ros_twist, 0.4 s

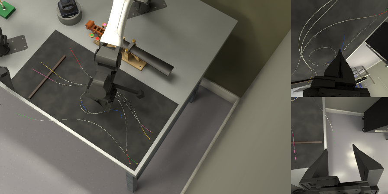R 317 -308 110, 54 11 -84, 66 -67 34, 75. L 469 12 45, 22 -36 -91, 77 -50 39, 0. Camera 932 -60 1290, -35 16 -92, 35 93 3

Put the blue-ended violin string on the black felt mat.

right_twist: {linear: {x: 0.000, y: 0.000, z: 0.000}, angular: {x: 0.00, y: 0.00, z: 0.00}}
right_gripper: {position: 0.075}
left_twist: {linear: {x: 0.007, y: -0.006, z: 0.004}, angular: {x: -0.03, y: -0.03, z: 0.00}}
left_gripper: {position: 0.000}
